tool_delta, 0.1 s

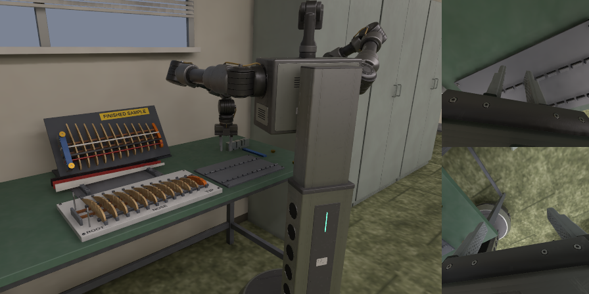R 582 354 1812, 0 100 0, 92 0 39, 110. L 25 482 1542, -1 100 0, 100 1 2, 34. Base. Camera 1383, 0 29 96, 100 0 0

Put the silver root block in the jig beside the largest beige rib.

R500500500 L517506500500500484512 B500500500
